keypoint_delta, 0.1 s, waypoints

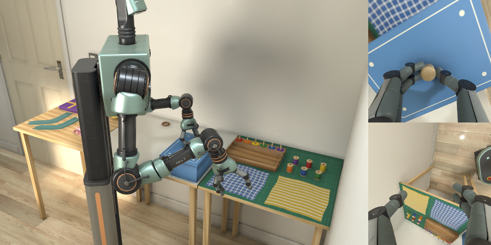R 192 790 1041, 42 91 4, -88 40 26, 92, tips 0 -55 146, 12 54 147, -12 54 147. L 33 891 1553, 10 99 -13, -85 2 -52, 18, tips 0 17 145, 12 -18 146, -12 -19 146. Base. Camera 1819, 0 44 90, 100 0 0

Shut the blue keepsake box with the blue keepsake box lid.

R500500499504500502495502503t500500500i500500500m500500500 L500504501512499506487500491t500480491i500516494m500517494 B500500500
